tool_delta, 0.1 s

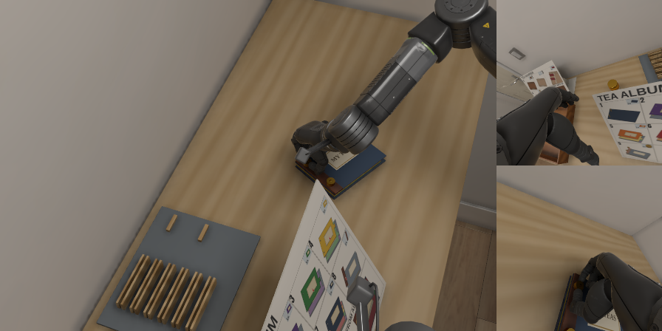R 104 1095 893, 0 100 0, -54 0 84, 5, tips 17 32 106, 18 62 108, 7 43 74, -10 40 66, -22 39 59. L 32 797 240, 0 100 0, 99 0 13, 96, tips 15 12 123, 21 -106 124, 4 -106 125, -13 -107 122, -28 -104 102. Base. Camera 1116, -2 78 63, 100 2 0

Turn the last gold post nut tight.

R500501500500500507501t500499500i500499500m500500500r500500500l500500500 L500500500 B500500500
